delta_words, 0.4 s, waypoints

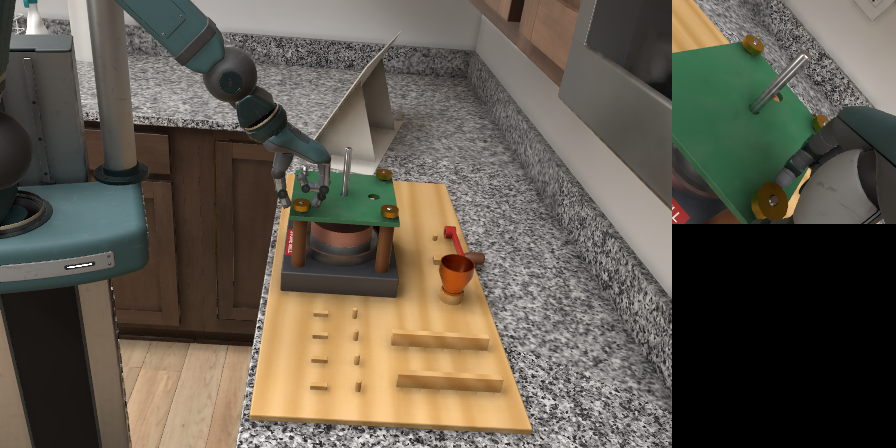R -21 467 909, 0 100 0, 99 0 17, 20, tips 16 23 124, 15 71 125, 7 44 74. Base. Camera 1556, 4 49 87, 100 -8 0

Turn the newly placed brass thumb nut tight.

R left 3 down 1 tipaway 0 close 1t500500500i500499500m500500500 B500500500
